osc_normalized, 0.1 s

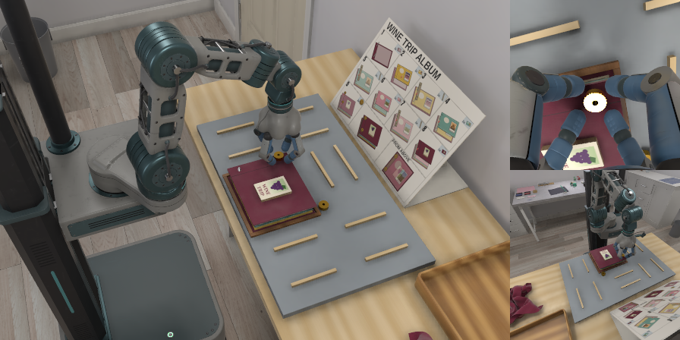R 454 -98 78, 1 0 -100, 53 -85 0, 38, tips 0 -28 157, 28 0 157, 0 28 157, -28 0 157. Base. Camera 59 -1006 1111, 23 63 -74, 94 -35 0

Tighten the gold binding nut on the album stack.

[-0.004, 0.003, 0.001, -0.001, 0.001, 0.329, 0.53, 0.000, 0.000, 0.000, 0.000, 0.000, 0.000, 0.000, 0.000, 0.000, 0.000, 0.000, 0.000, 0.000, 0.000, 0.000]
